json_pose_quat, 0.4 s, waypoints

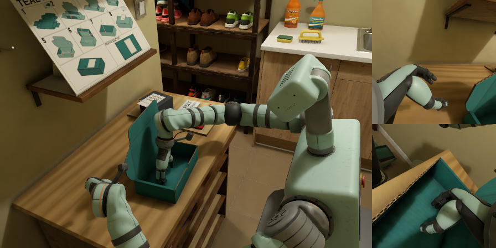R 551 29 22, 3 -29 -96, -1 96 -30, 48, tips 13 7 105, 17 67 104, 4 69 105. L 634 236 131, 17 -75 -64, -97 -22 0, 49, tips 13 -8 105, 18 -70 105, 3 -71 105. Base. Camera 118 688 767, 39 -73 -56, -90 -44 -4
{"right": {"position": [0.551, 0.029, 0.022], "rotation": [0.014, -0.007, 0.989, -0.149], "gripper": 0.048, "thumb": [0.013, 0.007, 0.105], "index": [0.017, 0.067, 0.104], "middle": [0.004, 0.069, 0.105]}, "left": {"position": [0.634, 0.236, 0.131], "rotation": [0.262, 0.709, -0.565, 0.330], "gripper": 0.049, "thumb": [0.013, -0.008, 0.105], "index": [0.018, -0.070, 0.105], "middle": [0.003, -0.071, 0.105]}, "base": [0.000, 0.000, 0.000]}

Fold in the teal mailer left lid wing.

{"right": {"position": [0.552, 0.026, 0.013], "rotation": [-0.015, -0.011, 0.987, -0.157], "gripper": 0.052, "index": [0.018, 0.074, 0.106], "middle": [0.004, 0.072, 0.106]}, "left": {"position": [0.652, 0.226, 0.129], "rotation": [0.262, 0.715, -0.556, 0.333]}}
